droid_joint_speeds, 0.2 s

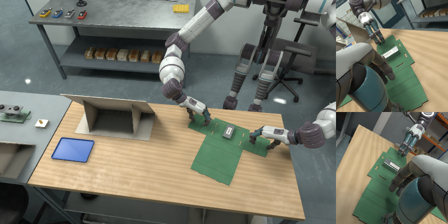R joints 43 38 -33 90 -88 76 113, 633 -164 32, 0 21 -98, 0 98 21, 52, tips 21 21 153, 30 93 155, 6 93 154. L joints 59 50 -62 90 110 -60 -71, 631 172 31, 0 -21 -98, 0 98 -21, 57, tips 22 -15 154, 29 -93 155, 6 -93 154. Torso joints 546. Base. Camera 1416 72 1042, -57 -32 -76, -46 89 -3

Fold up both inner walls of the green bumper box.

[0.00, 0.00, -0.01, 0.01, -0.01, -0.01, 0.01, 0.58, -0.002, 0.006, 0.000, 0.000, 0.000, 0.000, 0.000, 0.000, 0.000, 0.00, 0.00, 0.00, 0.02, -0.02, 0.01, 0.02, 0.64, -0.003, -0.011, 0.000, 0.000, 0.000, 0.000, 0.000, 0.000, 0.000, 0.000, 0.000, 0.000, 0.00]
